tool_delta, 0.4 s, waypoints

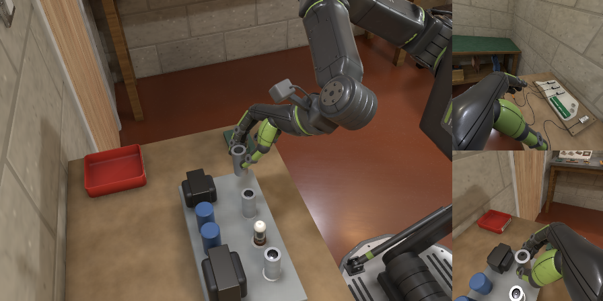R -5 520 522, -56 80 -21, -35 0 94, 18, tips 15 26 125, 24 59 126, 6 59 125, -10 42 56, -22 42 51. L 281 374 168, -76 64 -12, -10 7 99, 96, tips 15 12 123, 21 -106 124, 4 -106 125, -13 -107 122, -28 -104 102. Base. Camera 686, -4 70 72, 100 6 0

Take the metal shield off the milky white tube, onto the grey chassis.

R464526542500498500486t504525492i497485494m500491496r500500500l500500500 L500500500500500500500 B500500500
